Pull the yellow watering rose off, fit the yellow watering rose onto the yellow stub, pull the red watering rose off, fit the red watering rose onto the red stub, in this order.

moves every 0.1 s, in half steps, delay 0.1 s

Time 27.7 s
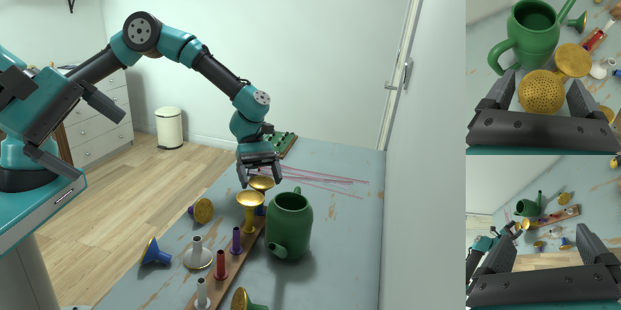C527 R454549352575566506460553425094 L520609426520554418403500477081

L500500500
hold
L500500500500498500460
L500500500500498500460
L500500500500500500460
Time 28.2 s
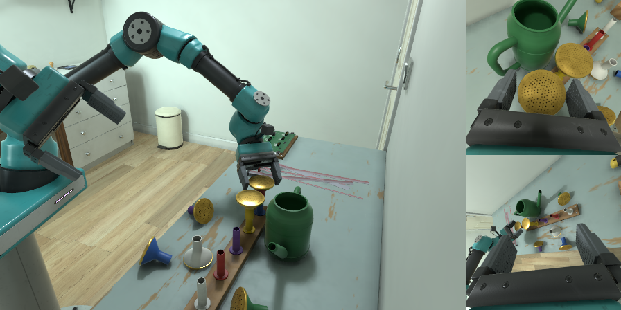C527 R454549352575566506460553425094 L520610426521554419403500476069

L500500500500502500460
L500498500500500500490
L500494500500500500490
L500486500500500500490
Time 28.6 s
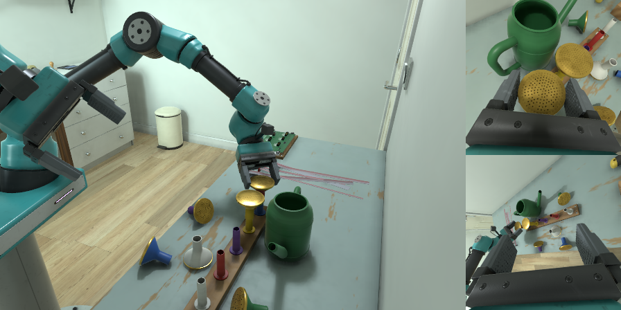C527 R454549352575566506460553425094 L520610425520554419403500476068

L500476500
L500468500
L500462500
L500464502
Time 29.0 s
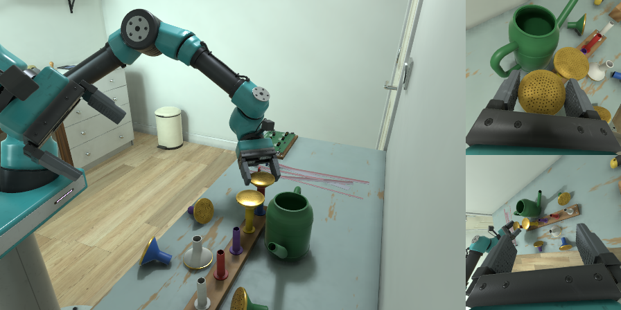C527 R454549352575566506460553425094 L520605425520555419403500476068

L500474500
L500480500
L500488500
hold
